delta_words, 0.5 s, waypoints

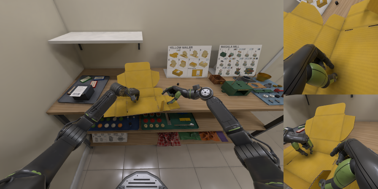R 160 443 448, -77 63 -12, -29 -17 94, 46, tips 16 3 124, 15 84 126, 6 44 74, -10 40 66, -22 39 59. L -44 523 497, 8 99 9, -63 12 -77, 4, tips 15 -33 124, 16 -60 126, 6 -44 75, -10 -40 66, -22 -39 60. Base. Head 0 43. Camera 542, 0 68 73, 100 0 0

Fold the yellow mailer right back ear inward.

R right 31 down 9 away 107 tipaway 6 tipright 23 close 5t499506500i500501500m500500500r500500500l500500500 L left 2 down 15 near 2 tipnear 1 open 12t502511502i500499500m500500500r500500500l500500500 B500500500
